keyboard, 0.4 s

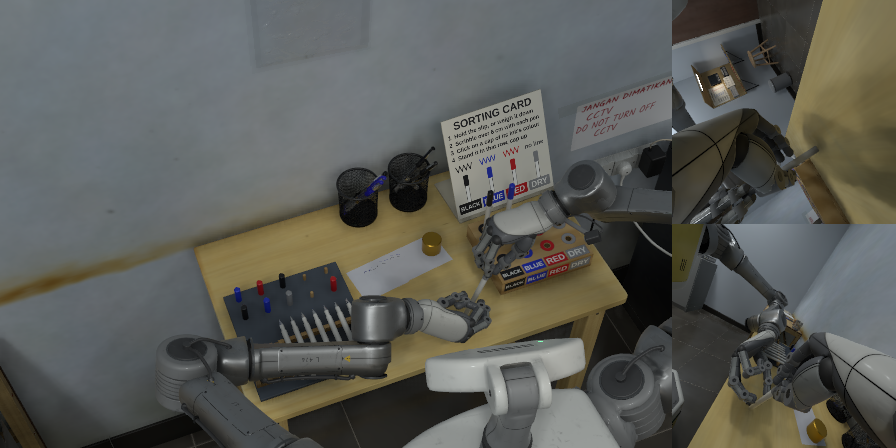R 243 1468 1089, -32 94 -14, -93 -34 -16, 2, tips 17 42 134, 26 60 136, 7 60 135, -11 44 66. L 205 1546 1065, 51 32 80, -79 -18 58, 19, tips 16 -33 134, 26 -68 135, 7 -68 135, -11 -43 71. Base. Camera 1602, -3 77 63, 100 3 0

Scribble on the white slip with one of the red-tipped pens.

R> d9 r28 w13 i1 e2 l4 x2 ring 0 1 -4 L> a53 r28 s17 k15 q8 l3
